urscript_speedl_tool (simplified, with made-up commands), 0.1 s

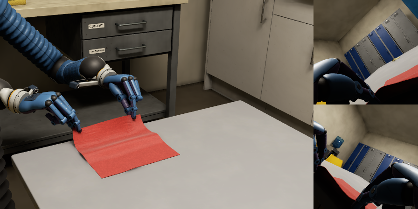R -195 525 997, 73 67 -13, 58 -72 -38, 0, tips 16 30 144, 15 43 143, 6 37 75, -9 34 61. L -52 525 1090, 41 66 -63, -58 72 38, 0, tips 16 -29 145, 16 -43 143, 6 -36 76, -9 -33 60. Camera 560, 1 41 91, 100 -3 0

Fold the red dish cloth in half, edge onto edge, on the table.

right: speedl(in_tool([-0.026, 0.102, -0.024, 0.60, 0.00, 0.18]), a=5)
right: rq_move(255)
right: set_thumb([0.000, 0.000, 0.000])
right: set_index([0.000, 0.000, 0.000])
right: set_middle([0.009, 0.003, -0.008])
right: set_ring([0.000, 0.000, 0.000])
left: speedl(in_tool([0.035, -0.106, -0.008, -0.58, 0.01, -0.20]), a=5)
left: rq_move(255)
left: set_thumb([0.000, 0.000, 0.000])
left: set_index([0.000, 0.000, 0.000])
left: set_middle([0.000, 0.000, 0.000])
left: set_ring([0.000, 0.000, 0.000])
